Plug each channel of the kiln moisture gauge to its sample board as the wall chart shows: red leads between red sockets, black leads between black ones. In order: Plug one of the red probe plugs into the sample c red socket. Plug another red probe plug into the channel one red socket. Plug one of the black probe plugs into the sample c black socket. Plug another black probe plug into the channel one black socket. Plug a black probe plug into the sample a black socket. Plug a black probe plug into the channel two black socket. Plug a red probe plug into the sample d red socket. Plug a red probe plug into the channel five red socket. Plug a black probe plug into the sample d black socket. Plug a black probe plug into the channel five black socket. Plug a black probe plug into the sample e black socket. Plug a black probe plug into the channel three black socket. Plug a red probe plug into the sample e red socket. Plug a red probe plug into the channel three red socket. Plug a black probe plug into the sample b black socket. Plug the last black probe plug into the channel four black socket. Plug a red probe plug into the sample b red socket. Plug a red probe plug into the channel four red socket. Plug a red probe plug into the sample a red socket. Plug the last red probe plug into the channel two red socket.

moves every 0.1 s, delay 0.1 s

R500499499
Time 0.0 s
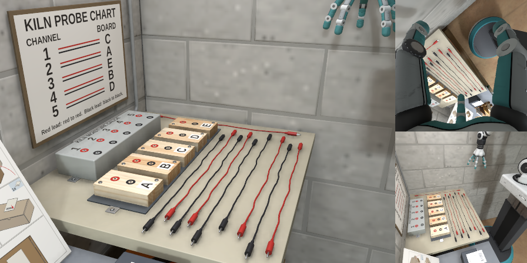C522 R602528503500600500465500406158t500410647i585472647m553573647r447573647l415472647e602406421

R496500496t500501501i499501501m499499501r501499501l501501501
R491501491500501500500t500508503i489504504m493490504r507490504l511504504
R482502483500503500500t500501500i498500500m499499500r501499500l502500500
R472504474500505500500t500503499i498501499m499498499r501498499l502501499
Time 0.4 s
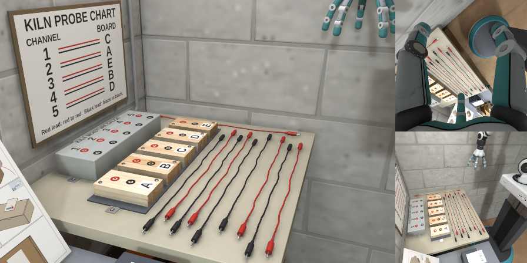C522 R599528501500600500463500407154t500414649i580474649m549568649r451568649l420474649e602405420

R466505468500505500500t500504498i498501498m499498498r501498498l502501498
R463505465500505500500t500509499i493502499m496494499r504494499l507502499
R462505464500506500500t500510499i491503499m494493499r506493499l509503499
R462506464500506501500t500509499i490503499m494492499r506492499l510503499
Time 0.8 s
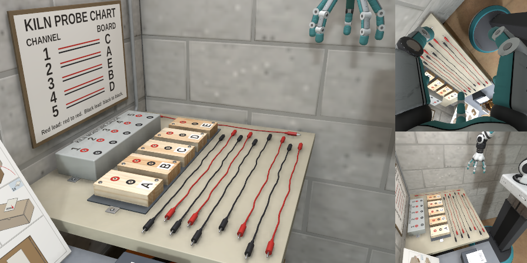C522 R584531487501600500456501410142t500421647i575476647m547564647r453564647l425476647e599403411

R463506465500506501500t500507500i490503500m494492500r506492500l510503500
R463506465499506501500t500506500i490503500m494491500r506492500l510503500
R463506465499505501500t500506500i490503500m494491500r506491500l510503500
R463506465500505501500t500506500i489503500m493491500r507491500l511503500
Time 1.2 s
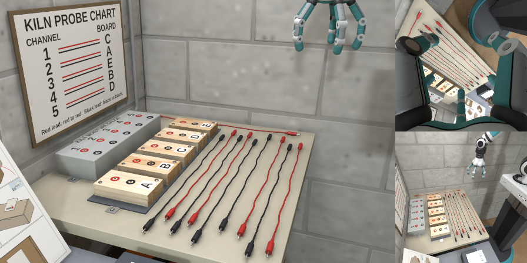C522 R565534470501600500447501415116t500432646i561480647m538552647r462553647l439480647e597402403

R462505466500506501500t500507500i489504500m493491500r507491500l511504500
R462505466499506501500t500508500i489504500m493491500r507491500l511504500
R462506465499506501500t500508500i489504500m493490500r507490500l511504500
R463506465499506501500t500508500i489503500m493490500r507490500l511503500
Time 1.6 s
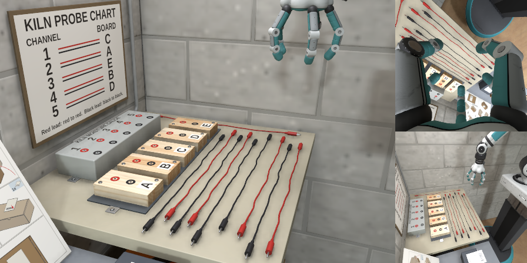C522 R549537454501600501440501420092t500441646i548484647m530541647r470542647l452484647e595401400

R463506466499506501500t500509500i489503500m493490500r507490500l511503500
R462506466499506501500t500510500i489504500m493491500r507491500l511504500
R463506467499505501500t500511500i489504500m493491500r507491500l511504500
R465505468499505500500t500511500i489504500m493491500r507491500l511504500
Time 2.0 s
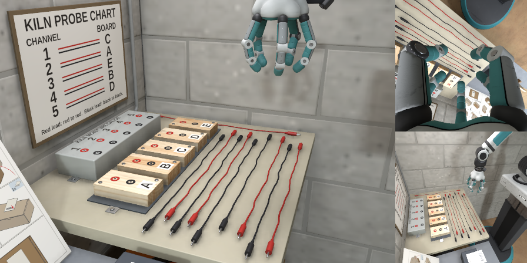C522 R534539441500600501433501425068t500451646i537488647m523531647r477532647l463488647e591402400

R471504474499504500500t500511500i489504500m493490500r507490500l511504500
R480503483499503501500t500511501i494502500m497495500r503495500l506502500
R490501491t500511500i495501499m497496499r503495499l505501499
Rt500511500
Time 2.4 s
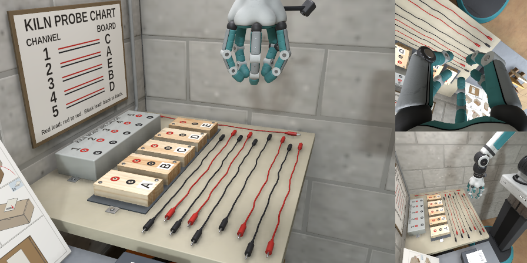C522 R523541431501600500429501429044t500465647i526492647m516522647r484523647l474492647e584403400

R500499500500500501500t500506500m499498500r501498500
Rt500503499i496501499m498496499r502497499l504501499
Rt500507496i488504495m493490495r507490495l512504495
Rt500503499i498501499m498498499r502497499l502501499 B502496497
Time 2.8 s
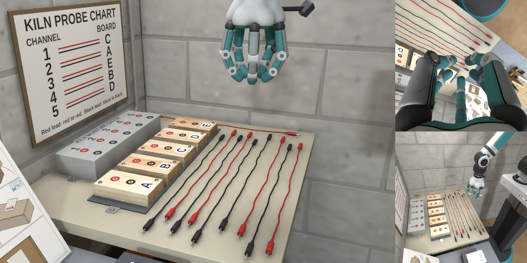C522 R522541430500600500429500429033t500474646i523492646m514519646r486519646l477492646e584403400

Rt500506498i495502497m496495497r504495497l505502497 B506485488
Rt500497502i506498503m504505503r496505503l494498503 B512472478
Rt500497502 B516460469
B519451462
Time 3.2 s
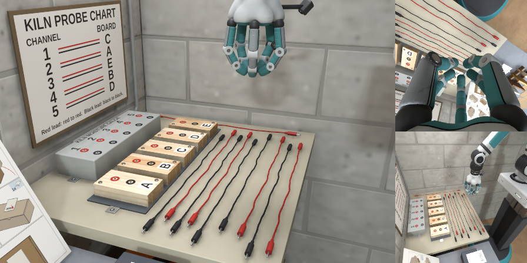C522 R524541443500600501426500433027t500477645i520493645m512517645r488516645l480493645e584403408

B521447459
Rr499501500 B521448460
B518454464
B514464471
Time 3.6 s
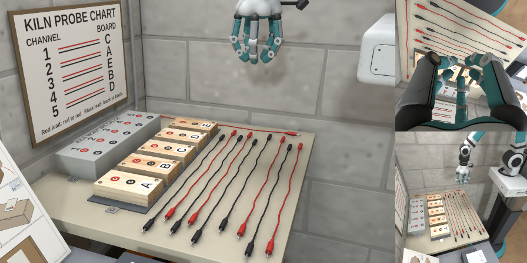C522 R533541483500600500418500443034t500475647i523492646m515520647r485520647l477492647e589403442

B509477481
B504491492
hold
hold
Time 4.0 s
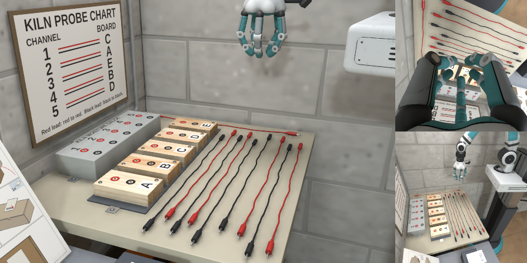C522 R537541492500600500416500446034t500475647i523492647m515520647r485520647l477492647e591403449

hold
hold
hold
hold
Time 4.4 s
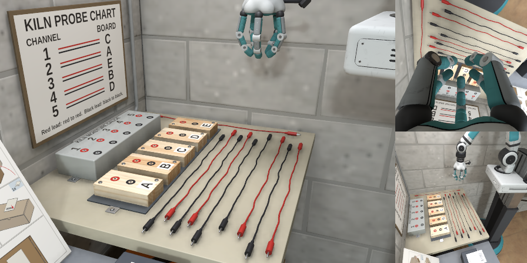C522 R536541492500600500416500446034t500475647i523492647m515520647r485520647l477492647e590403449

hold
hold
R501501500
R501506500e500507500
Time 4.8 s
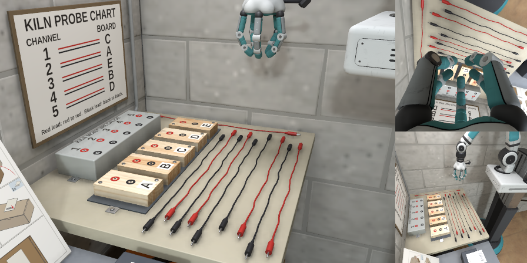C522 R536541491500600500416500446034t500475647i523492647m515520647r485520647l477492647e590403449

R501514500e501515499
R501520500e500521500
R501524501e498522502
R501525501e497522503
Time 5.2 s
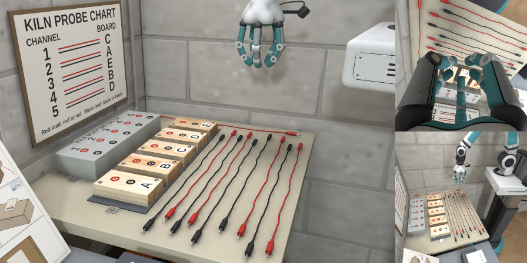C522 R536550492500600500416500446034t500475647i523492647m515520647r485520647l477492647e589411449

R502522500e499521501
R502520500e500520500
R501520500e500520500
R501519500e500520500
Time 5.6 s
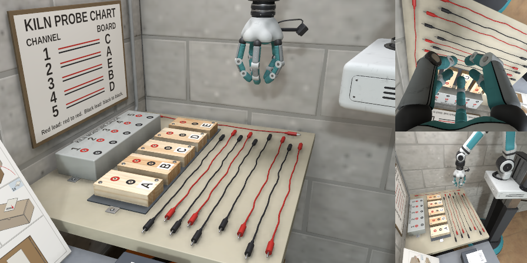C522 R536560492500600500416500446034t500475647i523492647m515520647r485520647l477492647e589420450

R501518500e501520499
R501519500e501520499
R501519500e501521499
R501516500e503520498
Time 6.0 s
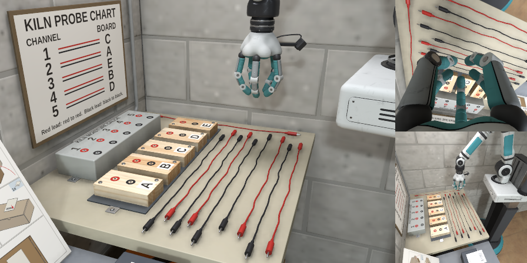C522 R536567492500600500416500446034t500475647i523492647m515520647r485520647l477492647e589427450

R501509500e504515497
hold
hold
hold
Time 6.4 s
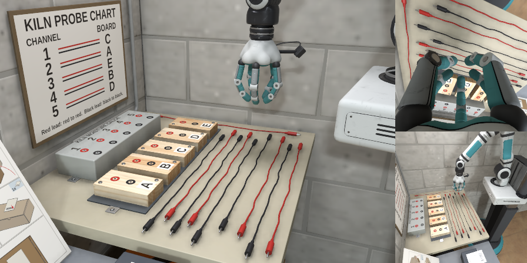C522 R536571491500600500416500446034t500475647i523492647m515520647r485520647l477492647e590433449

hold
hold
R499505508500503500500
R496510517500507500500
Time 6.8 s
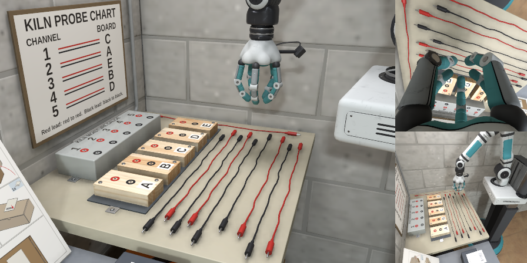C522 R536571493500600500415500447034t500475647i523492647m515520647r485520647l477492647e589433450

R492518530500512500500
R488524541500517500500
R486528547500519500500
R485528549500520501500
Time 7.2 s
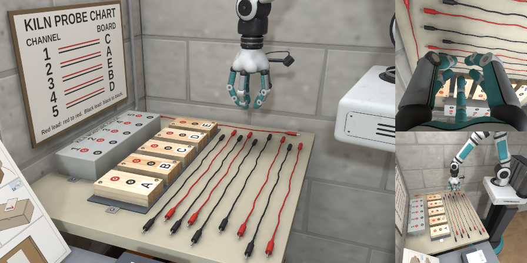C522 R532580506501600500406500465034t500475647i523492647m515520647r485520647l477492647e581438460

R485529550501521501500
R486529548501520500500
R488527541501517500500
R490525532501514501500
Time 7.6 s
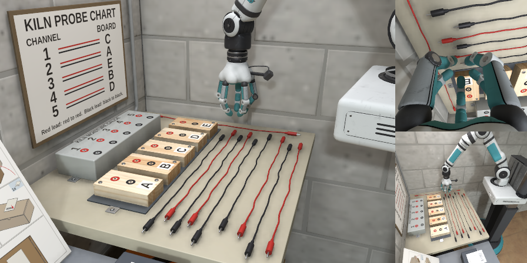C522 R525593528501600499400500494034t500475647i523492647m515520647r485520647l477492647e569450477

R495519519501508501500
R498512508501503500500
R500504502501501500500
hold
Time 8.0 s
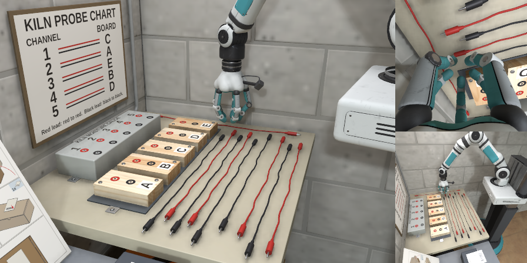C522 R523601535500600500400500505034t500475647i523492647m515520647r485520647l477492647e565459486

hold
hold
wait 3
R503504498
R505509497
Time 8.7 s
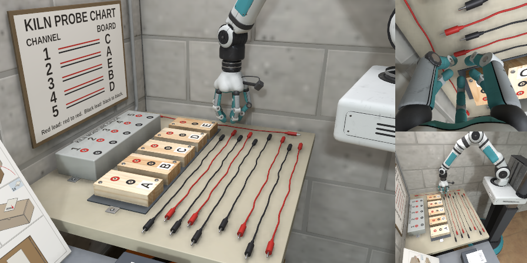C522 R523600535500600500400500505034t500475647i523492647m515520647r485520647l477492647e564459486

R507514496
R507516496500501500500
R506515496
R505513496
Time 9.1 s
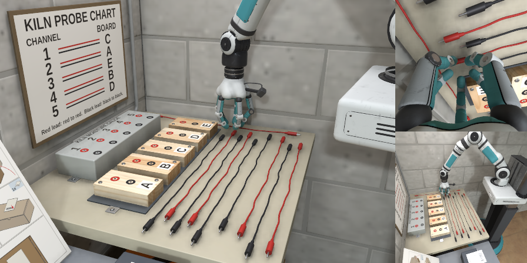C522 R525607533500600500400500506034t500475647i523492647m515520647r485520647l477492647e563462488

R503510498
R501508499
R501507499
R501507498l498500501
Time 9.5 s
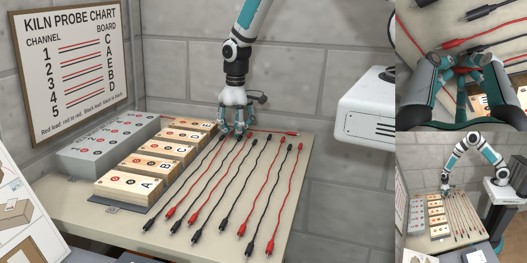C522 R526611533500600500400500506034t500475647i523492647m515520647r485520647l478492646e562464489

R501507498
Rt500502500i499501500m499499500r501499500
R502506497501500500500t500506500i495502500m497496500r503496500l500502503
R501507496503500499500t500509500i492503500m495493500r505493500l504503503
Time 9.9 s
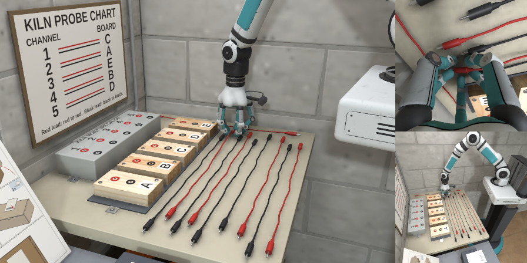C522 R526611533500600501400500506033t500475647i523492647m515520647r485520647l479492644e562464489

R501507496503500498500t500506500i490503500m495494500r507492500l505503503
R501507496503500498500t500506500i497501500m498498500r503496500l507503503
R501509496504500498500t500503500i498501499m498498499r502497500l500501502
R501510496503500498500t500503498i493503496m495493496r502496497l502502498
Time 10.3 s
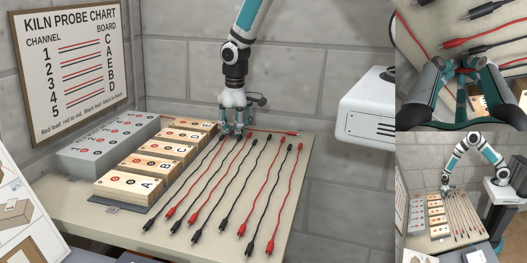C522 R526611534502600508400502506018t500484647i518494648m511516648r491513647l481493646e561463487

R501510496501500499500t500507495i486505492m491487492r507491493l509504494
Rt500512492i480507487m488482487r511486488l517507489
Rt500512492i479508486m488481486r511485488l521508488
Rm490482487r510486489l520508489
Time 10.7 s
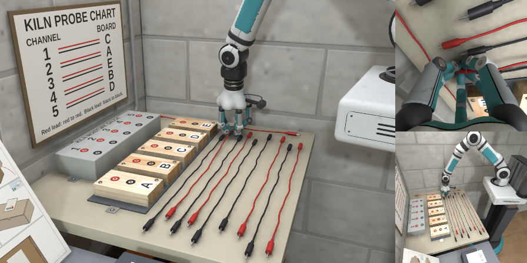C522 R526612533504599513400503507009t500488644i512493645m506513645r494509644l481493644e560463486

hold
Ri482509488
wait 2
R501503496497500500500
R500498494495499501500
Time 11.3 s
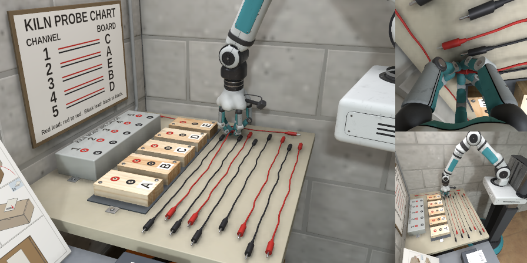C522 R526612533504599513400503506009t500489644i512493645m506513645r494509644l482493644e560463486

R499490491494498502500
R497482489493496503500
R496476486493490502500l511504494
R494475484494483501500t500509495i485509490m493484490r509488491l509503495
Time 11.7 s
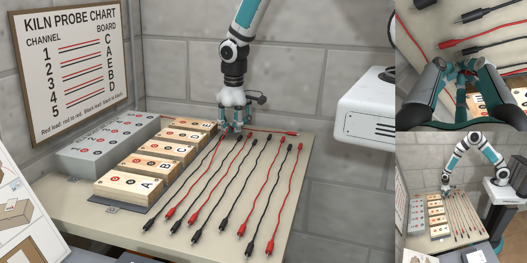C522 R524606529501600505400501501008t500489644i511493645m505513645r494509644l486495643e563458483

R494483488496475501500t500506497i489508493m496488493r507492494l505501498
R496492493498470501500
R497498496499467500500t500508495i487509490m495486491r509491492l507502496
R497499497500466500500t500510494i484509489m493484490r510489491l509503495
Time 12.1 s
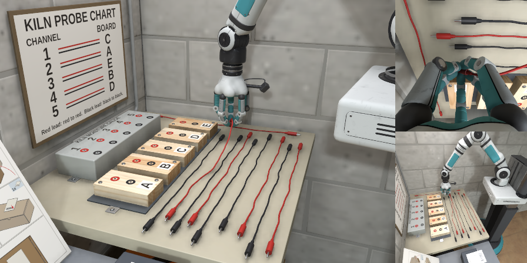C522 R522600524500600500407500463008t500488644i512493645m505513645r493509644l486495643e564456481

R497500497500466500500t500512493i482510487m492483488r511487489l511503493
R497500497500465500500t500511493
R497500497500465500500m493482488r512488489
R497500497500466500500
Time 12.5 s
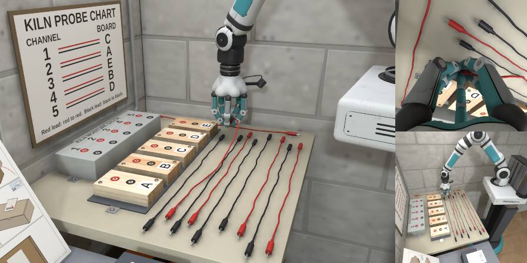C522 R520601523500600500439500421008t500489644i511493645m505513645r494509644l486495643e563456480

R497500498500466500500
R497500498500468501500
R493503500500476501500
R490505502500484500500
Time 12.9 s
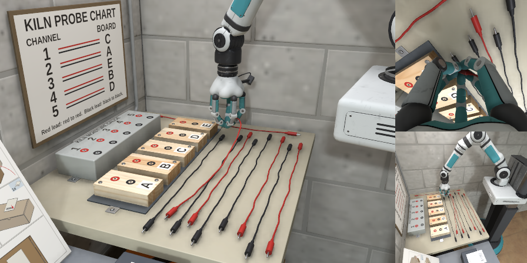C522 R518601522500600500479500402008t500489644i511493645m505512645r494509644l486495643e562456480

R488505504500492500500t501509495i486510490m495485491r510491491l508501496
R489502504t501507496i489509492m497487493r509493494l505500498
R491499503500500500500
R492497503t501507496
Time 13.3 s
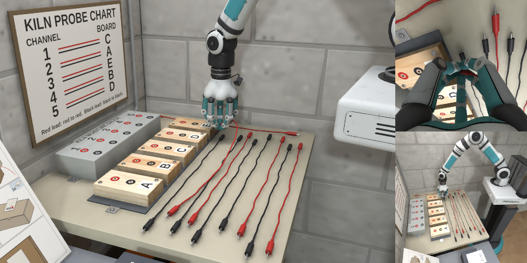C522 R513603524500600500494500400008t500489644i512493645m505513645r494509644l486495643e559460481

R493496504t501507496l504500498
R493495504i488508492m495487493r508493494l506503496
R494496502i488506493m493488493r506491494l506503496
R496496502
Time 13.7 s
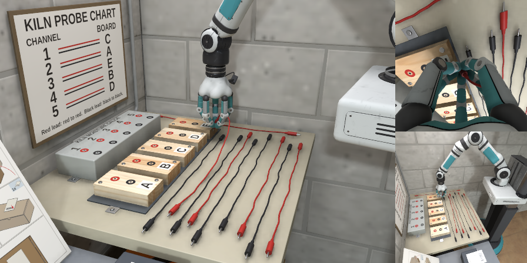C522 R509602525500600500494500400008t500489644i512495645m507511645r494509644l489496642e557461481

R498494501r506490493
R499490500500501500500t500509495i486506491m492487491r508489491l507503495
R495485495500506500500t500510494i484507489m491485489r509487490l509503494
R487481490500513500500t500512493i482507488m490484488r511486488l511504493
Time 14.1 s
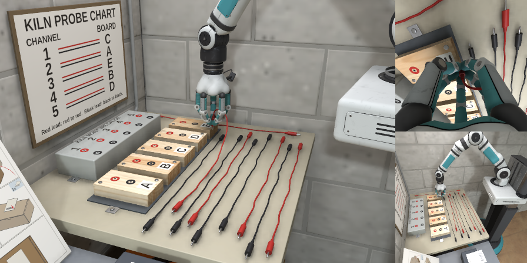C522 R508599525501600500492500400007t500489644i511495645m505511645r493508644l489497641e558459479

R477483482499523499500t500509495i485506490m493486490r509489491l507503496
R470487477498531498500t500508496i488506492m494488492r508491493l505502497
R466493474497534498500t500509494i486507490m493486490r509489491l507503495
R465498473497536498500t500511493i483507489m491485489r510487489l509503494
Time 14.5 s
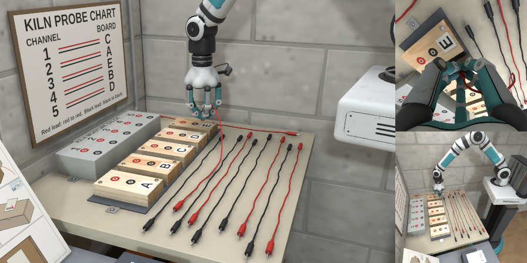C522 R497592517502600498456499410007t500489645i511495644m505511645r493508644l490496641e553459474

R466499474497536498500t500512493i482507488m491484488r511486489l510504494
R466499474497536499500
R466499474497536500500l510504494
R466500474496536500500
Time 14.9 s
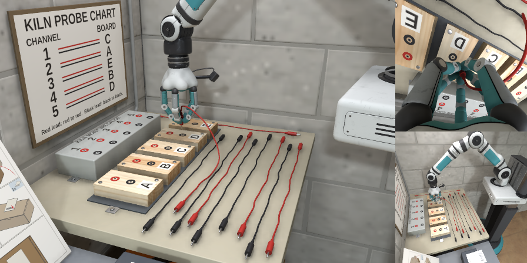C522 R483592507502600493419498441006t500489644i511495645m505511644r493508644l490497641e548463471

R468500476496533500500
R473502479497529501500
R483503486498519501500
R493504493499510501500
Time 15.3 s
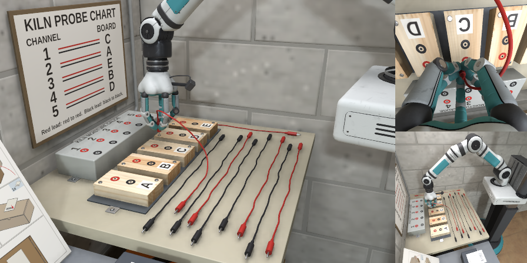C522 R468593496498599488401496487007t500489644i510495645m505510644r493508644l490497641e542468468

R498502498t500509494i486507490m492486490r510489491l507503495
Rt500508496i488506493m494489493r508491494l505502498
hold
Rr508491493l505502497
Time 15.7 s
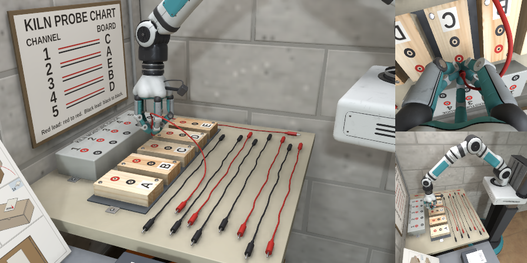C522 R466594494496599488400496496007t500489645i511495645m505511645r493508645l490496642e541469467

Ri487506492m494488492r508490492l506502496
hold
R502499501
hold
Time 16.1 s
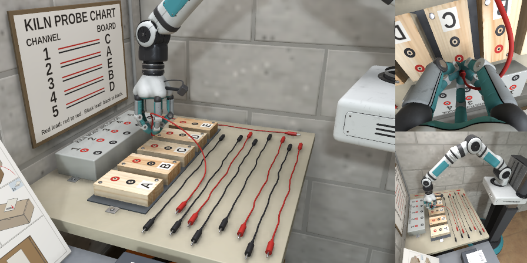C522 R466594494496599488400496496007t500489645i511495645m505511645r493508645l490496642e541469467

hold
hold
R502499500t500514492i480508486m489482487r513484487l512505492
R502501500499500500500t500517489i476510482m487478482r515481483l517506488
R502503500498500500500t500517488i476510481m487478482r515481482
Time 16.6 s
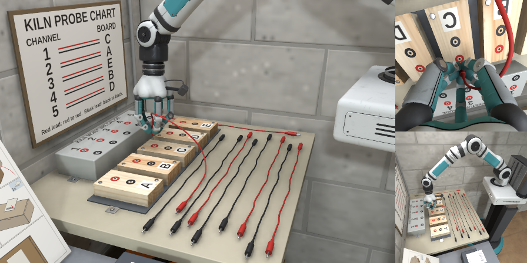C522 R466594494496599488400496496006t500489645i510495645m505511645r493508645l490496642e541469468

R502504500498500500500t500517488i476510481l517506488
R502504499498500500500r516481482
R503504499498500500500
R502504500
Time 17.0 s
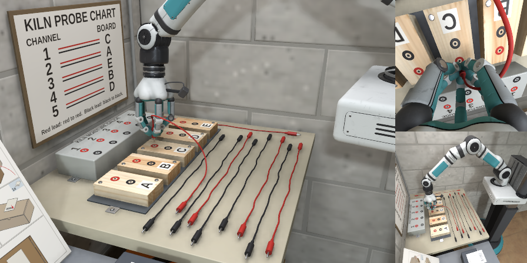C522 R466596494496599485400496496006t500489645i510495645m505511645r493508644l491497641e540470469

R502504500
R501504500
R501505500
R501505500
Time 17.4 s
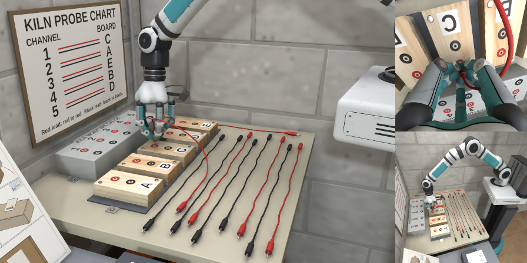C522 R467599494497599484400496496006t500489645i510495645m505511645r493508644l491497641e539472469

R502505500
R502505500t500520487i472510478m484475478r517478479l520507485
R502507500t500522484i469511474m483473474r519475475l523508481
R502506500t500524482i467512470m481470470r521473471l525508478
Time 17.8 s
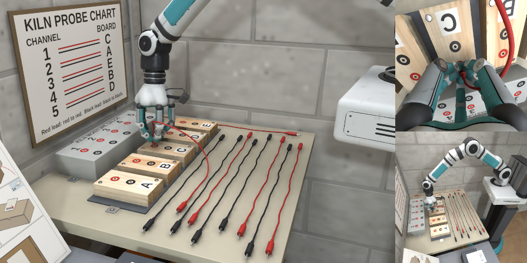C522 R466601494496599484400496496006t500490645i510495645m505511645r493508644l491497641e539473469

R502507500
R502509500
R502511500
R502511500
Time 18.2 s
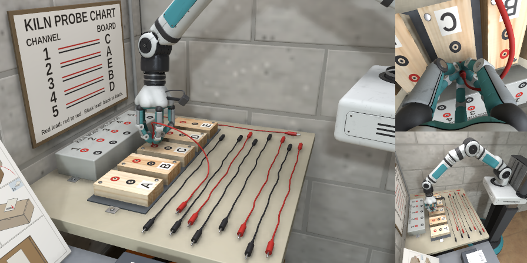C522 R466602494496599484400495496005t500490645i510495645m504511645r493507644l491497641e538474470

R503510500
R502511500
hold
hold
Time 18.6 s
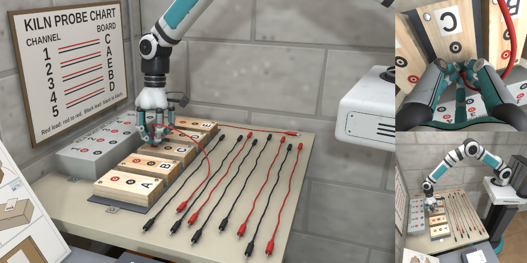C522 R466602494496599484400495496005t500490645i510495645m504510644r493507644l491497641e538474470

R502509500t500521484i470512474m484473474r518477475l522507482
R502506500t500508493i486507488m493486489r509490489l508503494
R502504500t500491500i506500499m506503499r496506500l491497503
R503502500t500486502i513498502m510510502r492513503l485495506
R503501500t500485503i514497503m511511503r491514504l483495507
